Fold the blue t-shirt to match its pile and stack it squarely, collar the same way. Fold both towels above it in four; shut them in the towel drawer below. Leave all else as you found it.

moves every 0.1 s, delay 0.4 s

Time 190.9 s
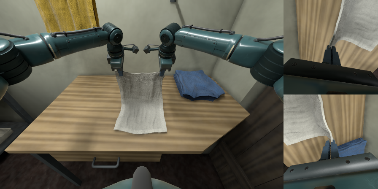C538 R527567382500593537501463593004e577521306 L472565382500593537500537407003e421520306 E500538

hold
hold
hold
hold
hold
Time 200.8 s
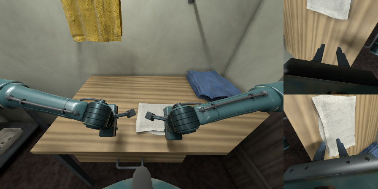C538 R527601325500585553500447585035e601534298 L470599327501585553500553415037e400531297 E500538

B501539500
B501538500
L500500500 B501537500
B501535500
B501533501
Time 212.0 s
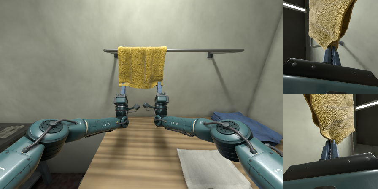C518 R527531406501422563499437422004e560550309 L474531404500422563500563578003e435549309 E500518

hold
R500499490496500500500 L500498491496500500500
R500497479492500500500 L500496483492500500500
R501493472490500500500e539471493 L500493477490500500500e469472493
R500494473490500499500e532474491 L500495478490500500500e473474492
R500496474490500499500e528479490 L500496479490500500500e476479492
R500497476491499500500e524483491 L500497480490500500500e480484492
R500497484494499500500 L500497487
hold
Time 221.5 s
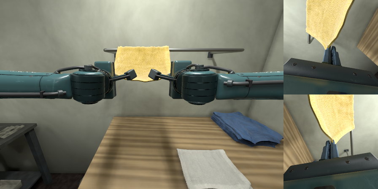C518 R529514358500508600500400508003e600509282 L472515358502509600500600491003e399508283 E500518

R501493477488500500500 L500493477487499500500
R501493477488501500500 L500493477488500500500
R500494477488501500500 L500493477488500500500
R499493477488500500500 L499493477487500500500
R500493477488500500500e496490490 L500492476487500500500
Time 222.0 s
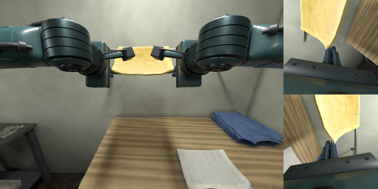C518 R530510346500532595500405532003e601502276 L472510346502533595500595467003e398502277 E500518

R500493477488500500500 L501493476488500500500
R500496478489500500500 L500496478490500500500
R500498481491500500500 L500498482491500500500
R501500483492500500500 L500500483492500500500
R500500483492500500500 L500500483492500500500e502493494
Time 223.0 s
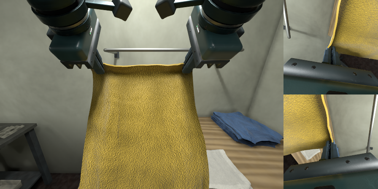C518 R529505323500564576500424564003e599495269 L472505324502565576500576435003e401494270 E500518

hold
R500500500499500500500 L499500500
E500510
E500534
E500561
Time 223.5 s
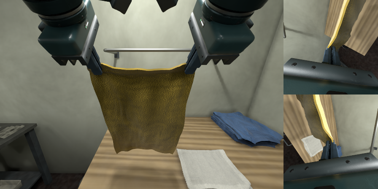C518 R529505320500569573500427569003e598494268 L472505320502569572499572431003e401493269 E500518

E500576
E500569
hold
hold
hold
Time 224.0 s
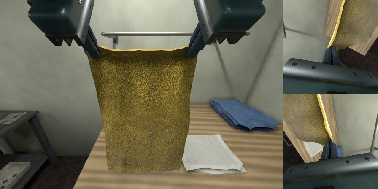C526 R529501320500569572500428569003e598490269 L472502321501569572500572431003e401490270 E500527

hold
hold
hold
hold
hold
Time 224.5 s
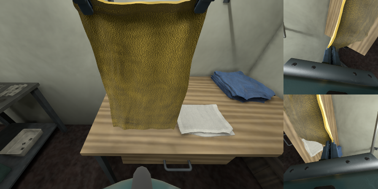C538 R529497322500569572500428569003e598486271 L472498322501569572500572431003e401485271 E500538

hold
hold
hold
hold
hold
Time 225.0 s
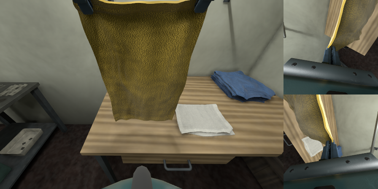C538 R529497322500569572500428569003e598486271 L472498322501569572500572431003e401485271 E500538

hold
hold
hold
hold
hold
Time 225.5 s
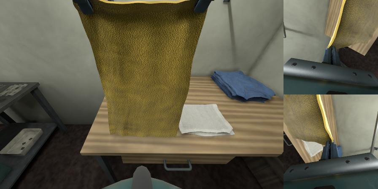C538 R529497322500569572500428569003e598486271 L472498322501569572500572431003e401485271 E500538

hold
hold
hold
hold
hold
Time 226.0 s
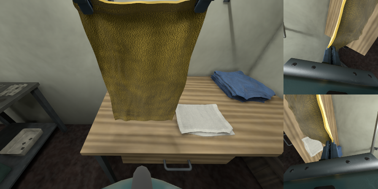C538 R529497322500569572500428569003e598486271 L472498322501569572500572431003e401485271 E500538

hold
hold
hold
hold
hold
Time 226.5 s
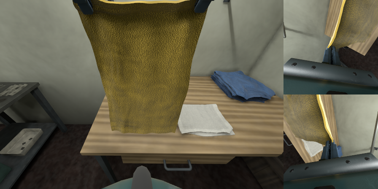C538 R529497322500569572500428569003e598486271 L472498322501569572500572431003e401485271 E500538

hold
hold
hold
hold
hold
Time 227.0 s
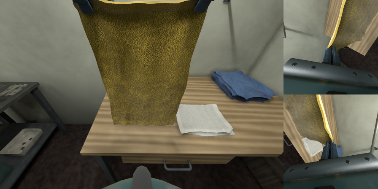C538 R529497322500569572500428569003e598486271 L472498322501569572500572431003e401485271 E500538

hold
hold
hold
hold
hold
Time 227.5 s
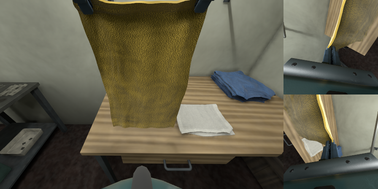C538 R529497322500569572500428569003e598486271 L472498322501569572500572431003e401485271 E500538

hold
hold
hold
hold
hold
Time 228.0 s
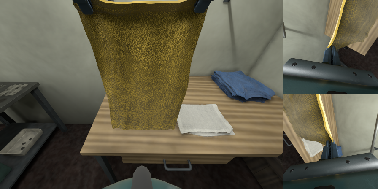C538 R529497322500569572500428569003e598486271 L472498322501569572500572431003e401485271 E500538

hold
hold
hold
hold
hold
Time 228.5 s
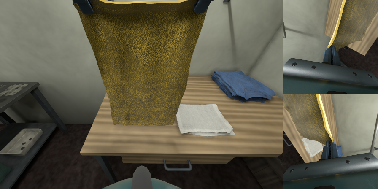C538 R529497322500569572500428569003e598486271 L472498322501569572500572431003e401485271 E500538

hold
hold
hold
hold
hold
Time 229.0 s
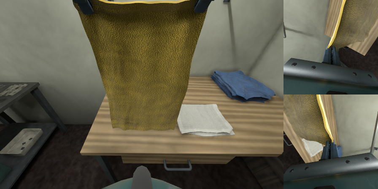C538 R529497322500569572500428569003e598486271 L472498322501569572500572431003e401485271 E500538

hold
hold
hold
R500505494498500500500 L500505494497500501500
R501510488495501500500 L500510488494499501500
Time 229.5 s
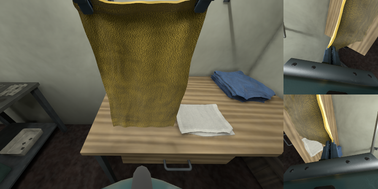C538 R529497322500569572500428569003e598486271 L472498322501569572500572431003e401485271 E500538

R501513484494501500500 L500512485493499500500
R501512485493500500500 L500512485494500500500
R501512485493500500500 L499512485494500500500
R501512485493500500500e502499496 L499512484493500500500
R501512485494500499500 L500512484493500500500
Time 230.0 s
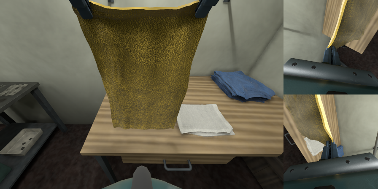C538 R529500319500572569501431572003e598486271 L472500319500573569500569427003e401485271 E500538

R501512487494501499500 L500512487494500501500
R500513499494501500500 L499512500494499501500
R500514513494500500500 L500513513494500500500
R500515521495500500500 L500515521495500500500
R500515522495500500500 L500514522495500500500e502506509
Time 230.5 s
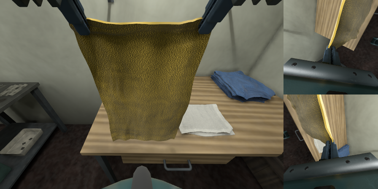C538 R530506311501579561500439579003e599486270 L471507311500580560500560420003e400486271 E500538

R500515520495500500500 L500513521495500500500
R501514520496500500500 L500513520495500500500
R500515521496500500500 L500514521496500500500
R500515521495500500500 L500515521496500500500
R500517523496500500500 L499517522496500500500
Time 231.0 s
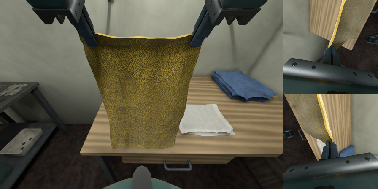C538 R530513318501585553500447585003e599489274 L471513318500585552500552415003e401489275 E500538

R500520525497500500500e497508510 L499520525496500500500
R500522526497500500500e497508510 L500522526497500500500
R500522526497500500500 L500522526498500501500
R500522526497500500500 L500522525497500500500
R500522525497500500500 L500522525497500500500e506509511
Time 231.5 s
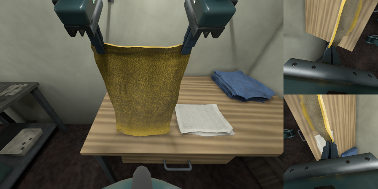C538 R530522330501589546501454589003e597494281 L471521330500589545500545411003e402493282 E500538

R500522526497500500500 L500523526497500500500e507508511
R500522526497500500500 L500522526498500500500
R500522526498500500500 L500522525497500500500
R500523525498500500500 L500522525
R500522524 L500522525499500500500
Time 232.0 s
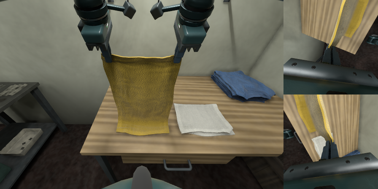C538 R530534344501591541501459591003e595499287 L471533344500591540499540409003e405499288 E500538

R500522524 L500522523499500500500
R500522524e492509509 L500522523
R500522523 L500522523
R500521523 L500522523
R500522523 L500522523
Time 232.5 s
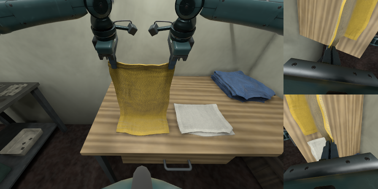C538 R530546357501593538501462593003e591506294 L472545357500593537499537407003e409505295 E500538

R500522524 L500523523e511510509
R499522524 L500523523
R500522523 L500522523
R500521521 L500521521
R500513514 L500513514
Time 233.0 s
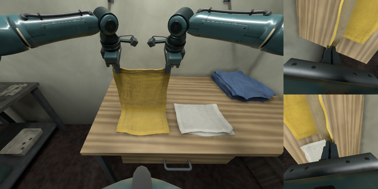C538 R530558369501593538501462593003e586511299 L472556370500593537499537407003e414512301 E500538

hold
hold
hold
R500500500
hold
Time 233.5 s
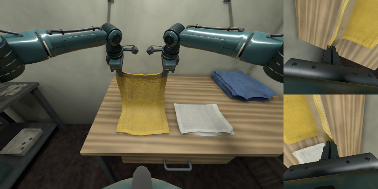C538 R530567379501593538501462593003e581518304 L472566380500593537499537407003e420518305 E500538

hold
hold
hold
hold
hold
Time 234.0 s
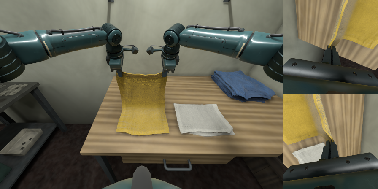C538 R530567379501592538501462592003e581518304 L472566380500593537499537407003e420518305 E500538

hold
hold
hold
hold
hold
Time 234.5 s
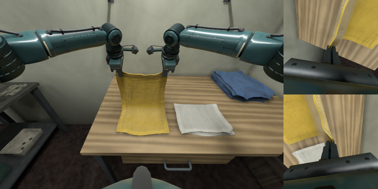C538 R530567379501592538501462592003e581518304 L472565380500593537499537407003e420518305 E500538

hold
hold
hold
hold
hold
